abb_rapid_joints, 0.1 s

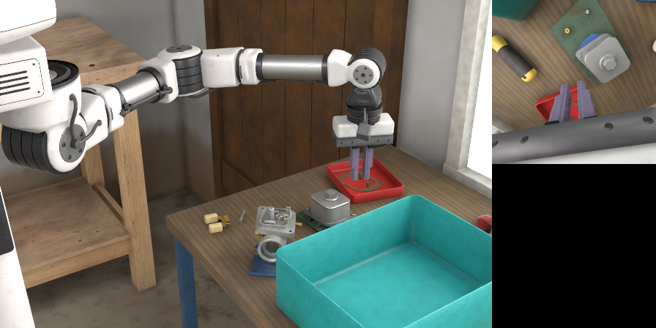R joints -33 89 86 82 92 94 67, 824 -81 100, 1 1 -100, -90 44 0, 12. Torso joints 625. Base. Camera 25 -997 758, 44 76 -47, 86 -52 -3
MoveAbsJ [-33.0,88.7,85.9,82.3,92.4,94.0,66.9], vmax, fine, tool0;
g_MoveTo 12.1;
Set_torso [625.0];
Set_base [0.0,0.0,0.0];

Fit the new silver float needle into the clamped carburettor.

MoveAbsJ [-32.9,88.0,86.4,91.1,91.8,94.3,50.5], vmax, fine, tool0;
Set_base [0.1,0.0,0.0];
